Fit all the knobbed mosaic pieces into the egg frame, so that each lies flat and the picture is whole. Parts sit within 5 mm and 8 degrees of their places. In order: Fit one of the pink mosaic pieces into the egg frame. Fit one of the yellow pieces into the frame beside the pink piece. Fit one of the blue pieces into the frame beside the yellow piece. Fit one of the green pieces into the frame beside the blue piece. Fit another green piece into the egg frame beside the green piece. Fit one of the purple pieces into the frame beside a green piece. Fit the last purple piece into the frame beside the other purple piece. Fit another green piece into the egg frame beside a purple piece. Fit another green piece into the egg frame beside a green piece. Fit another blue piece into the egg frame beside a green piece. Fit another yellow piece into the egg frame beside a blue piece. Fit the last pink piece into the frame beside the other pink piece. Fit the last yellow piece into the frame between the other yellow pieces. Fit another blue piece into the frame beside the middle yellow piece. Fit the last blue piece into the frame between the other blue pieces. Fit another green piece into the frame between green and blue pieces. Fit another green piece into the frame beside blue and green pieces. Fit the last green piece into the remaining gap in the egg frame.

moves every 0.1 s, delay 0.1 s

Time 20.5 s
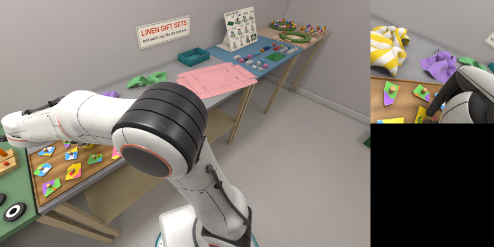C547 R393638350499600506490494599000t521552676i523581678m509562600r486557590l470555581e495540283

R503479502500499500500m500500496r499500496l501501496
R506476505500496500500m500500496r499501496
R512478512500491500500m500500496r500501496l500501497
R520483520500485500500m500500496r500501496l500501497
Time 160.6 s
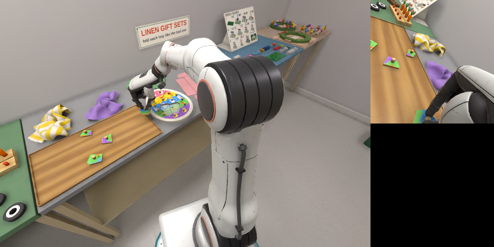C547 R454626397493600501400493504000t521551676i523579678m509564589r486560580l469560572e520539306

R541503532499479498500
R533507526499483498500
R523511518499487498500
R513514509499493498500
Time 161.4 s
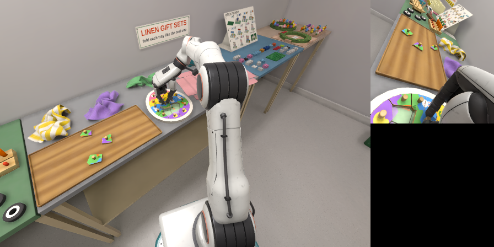C547 R471634411494600498404494471000t521551676i523579678m509564589r486560580l469560572e521552326

hold
hold
hold
hold
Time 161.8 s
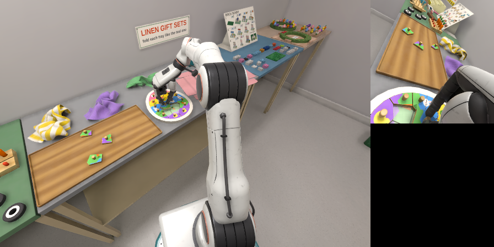C547 R471634411494600498404494471000t522551677i523579678m509564589r485561579l469560572e521552326

hold
R500499498
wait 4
R500500499
R500502499
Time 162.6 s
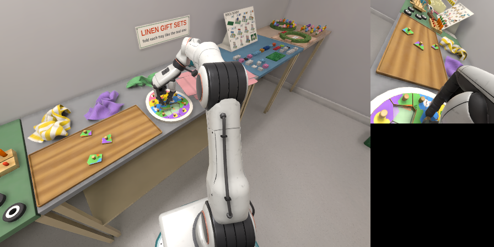C547 R471634411495600498404494471000t522551677i523579678m509564589r485561579l469560572e521551326

R500504499
R500504499
R499503500
R499502500
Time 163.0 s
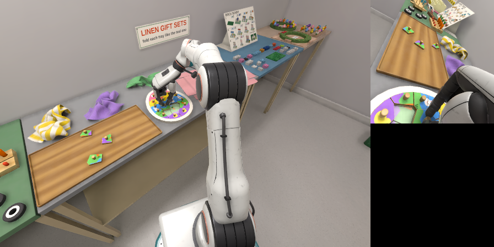C547 R471636411495600498404494471000t522551677i523579678m509564589r485561579l469560572e520552327

R500501500
hold
R500500499
hold
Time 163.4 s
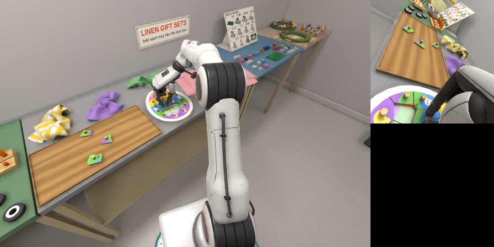C547 R471637411495600498404494471000t522551677i523579678m509564589r485561579l469560572e520552327

hold
R501499500500499500500t501508498i500493498
R501500500t500503499i500498499
Rt500499500i500501500
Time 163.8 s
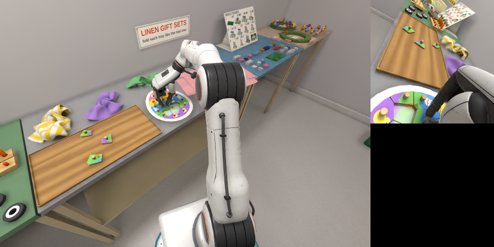C547 R471637411495600498405494470000t522551677i523580679m509564589r485561579l469560572e520552327

Rt500498500
Rt500498500i500501500
Rt500497500i500502500
Rt500496500i499506500m500499502r500499502l500499502
Rm500501505l500500504
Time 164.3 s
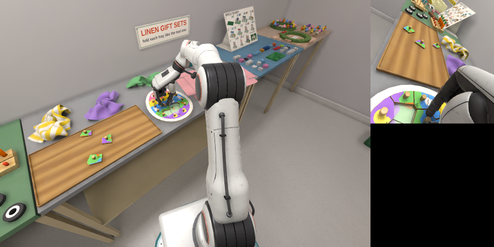C547 R471637411495600498405494470004t521547677i523582678m509564590r485561579l469560572e520552327

R501495499t500499500m500499507r500497509l501498505
R501490499t500501500m500498511r500498506l502497508
R500485498l501498505
R497484496m500501505r501498505l500500504
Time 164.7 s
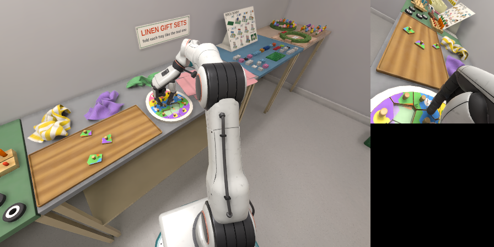C547 R471634411495600498405494470008t521546677i522587679m509562600r486558587l469557580e520552327

R491485488m500500503l500500502
R484488479r500499504l501500502
R475493469500499500500r500500502
R469497462m499500502r500501502l501499502
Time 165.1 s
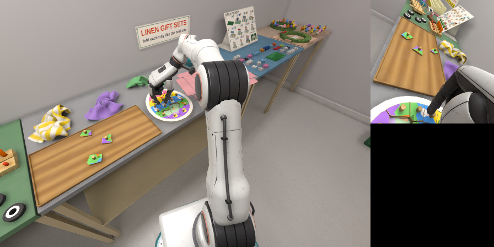C547 R466629405495600498405494470007t521546677i522587679m509562604r486556592l469557583e519547319

R465499456500499501500r500501502
R465499455500499501500
R465499456
R465499456500499501500
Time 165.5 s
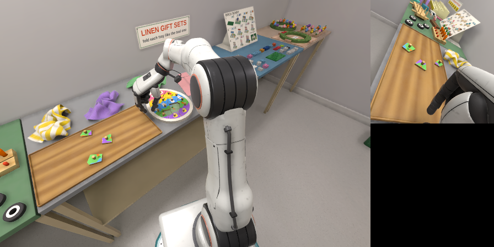C547 R450629386495600498405494469007t521546677i522587679m508562606r486557594l470556584e516540306

R465499456
R465498455499499501500
R465498455
R464499455500499501500
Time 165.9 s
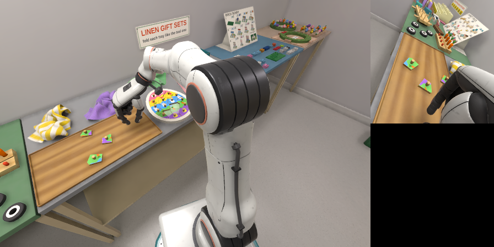C547 R435629366495600498406495468007t521546677i522587679m508562606r486557594l470556584e515536295

R465499456500498501500
R465498456
R465500456
R466501457
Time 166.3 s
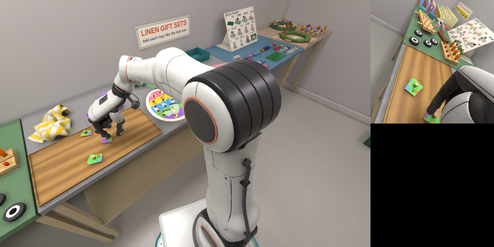C547 R419629347495600498406495466007t521546677i522587679m508562606r486557594l470556584e515535288

R470505462500499502500
R476507471
R486508482
R493506491
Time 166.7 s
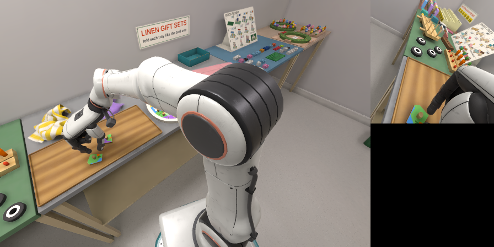C547 R407632332495600499406495465007t521546677i522587679m508562606r486557594l470556584e514534285

R498503497499500501500
hold
hold
hold
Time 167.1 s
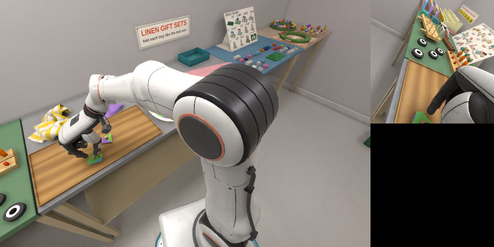C547 R406633330495600498406494465007t521546677i522587679m508562606r486557594l470556584e513534285

hold
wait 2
R502499501
hold
hold
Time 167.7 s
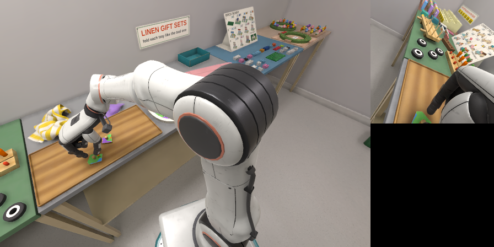C547 R406633331494600498406494465007t521546677i522587679m508562606r486557594l470556584e513534286

hold
R501502499
R501505499
R501508499
R501509500t500503500i500496500
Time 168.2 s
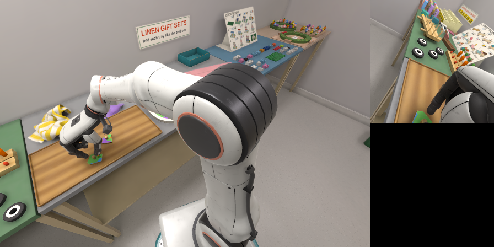C547 R406635331495600498406494465007t521546677i522587679m508562606r486557594l470556584e512535286

R501507500t500505500i500493500
R501504500t500505500
R502502500t500505500i501493500
R502501500t500501500i501497499
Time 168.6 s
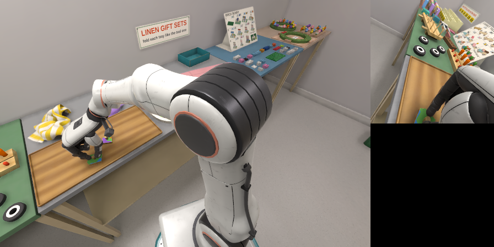C547 R406638331494600498406494465000t522550677i522582679m508562606r486557594l470556584e512535287

Rt500504498i501493497m500500498r500500499l500500499
Rt501508497i502490496m501499495r500500496l500500496
Rt501511496i502489496l501501496
R501498500m500500495r500500496l501501496
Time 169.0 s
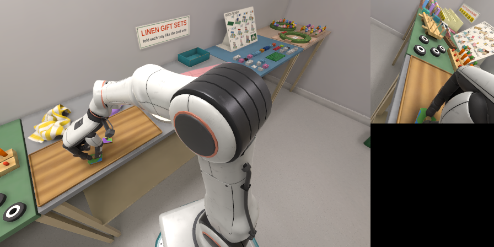C547 R407638331494600498406494465000t521551676i523579678m509562602r486557591l470556582e512535287

R501493500t501510497i501490497m500500495r500500496l501501496
R501486500r500500496
R503479501500501500500m500500496r500501496l500501497
R505476503500504500500m500500496r500501496l500501497
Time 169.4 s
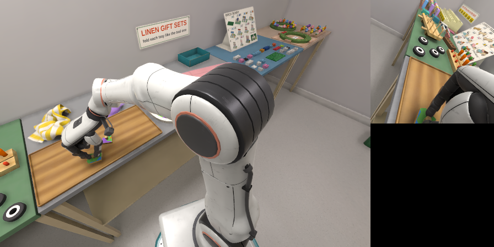C547 R407635331494600498406494465000t521551676i523579678m509562597r486557586l470557578e513534285

R510478509500511500500
R516484516500518500500m500500496r499501496l500501497
R522490522500524500500m500500496l500501497
R526496525500528500500
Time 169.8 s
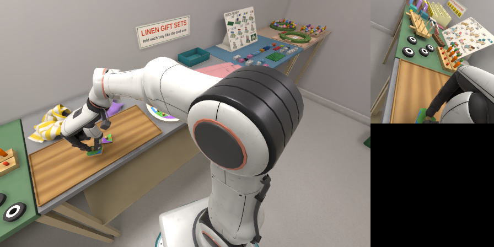C547 R411626336494600498401494485000t521551676i523579678m509562593r486558582l469558574e521533279

R528499526501529500500m500501497r500502499l500501499
R527500526501529500500
R525499525501528500500
R524499524502527499500m500501500r499502499
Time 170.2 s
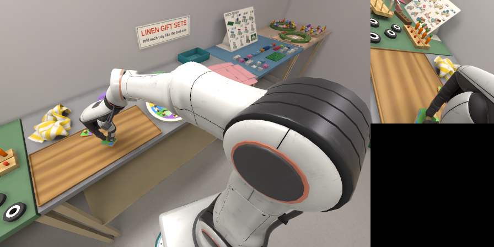C547 R422626348494600500404494528000t521551676i523579678m509563589r486560580l469560572e529532272

R524499523502526499500
R522499522501524499500
R520500521501523499500
R519500520502522499500
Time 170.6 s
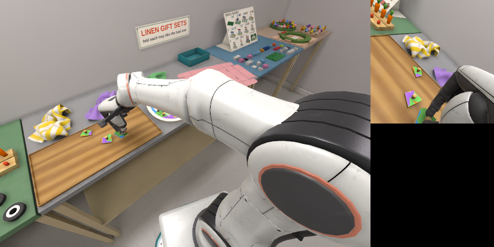C547 R432626358494600502422494563000t521551676i523579678m509564589r485561580l469560572e532532268

R520500520502521499500
R521499521501522499500
R522499522501524499500
R523499523501526498500
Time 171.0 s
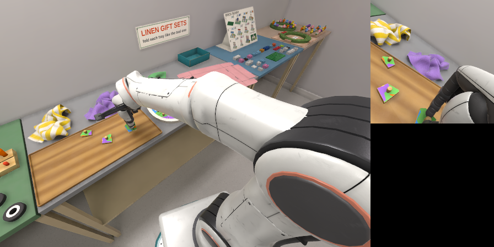C547 R440626367495600504447494585000t521551676i523579678m509564589r485561580l469560572e533532267

R524499525501527498500
R526500528501529499500
R527500529501531499500
R527500529501532498500
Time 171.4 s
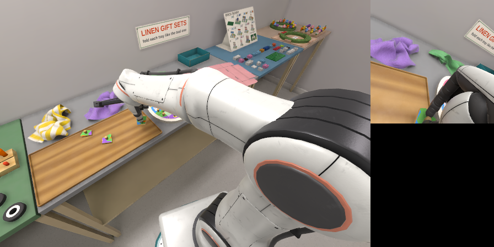C547 R451626379497600505486495599000t521551676i523579678m509564589r485561580l469560572e529532272

R527499529501531498500
R528500529501531498500
R527500528500531498500
R527500529500531498500
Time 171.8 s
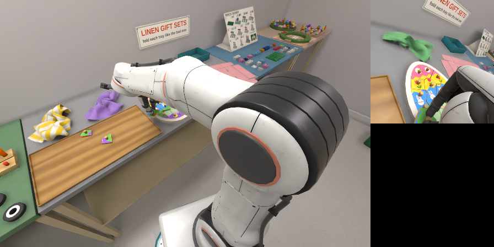C547 R463626391501600505533495594000t521551676i523579678m509564589r485561580l469560572e520533282

R528500529500532499500
R528501528500531499500
R528501529500531498500
R526501528500530498500
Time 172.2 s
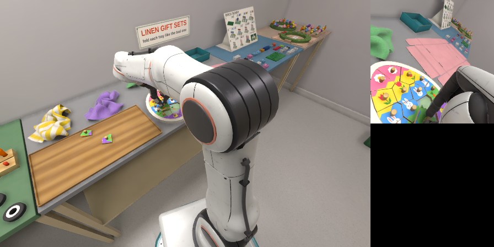C547 R475626404503600504572495569000t521551676i523579678m509564589r485561580l469560572e511537296

R523504524500526499500
R519509519500521499500t502510497
R513513512500514499500
R507515505500507499500
